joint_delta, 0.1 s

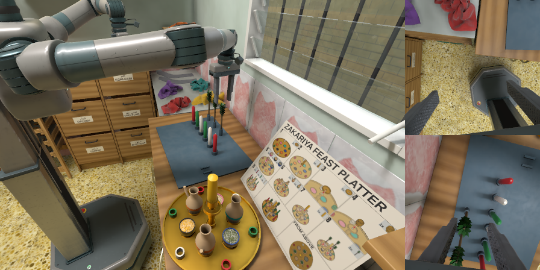R joints 99 31 -104 73 -80 84 -45, 731 -240 233, -1 0 -100, -100 9 1, 58. L joints 113 47 -96 135 -71 87 -93, 416 197 325, 0 0 -100, 0 -100 0, 128. Torso joints 807. Base. Camera 204 -938 633, 42 70 -57, 86 -51 0

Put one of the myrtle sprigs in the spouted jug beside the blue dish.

R492469502461500496527500 B500500500
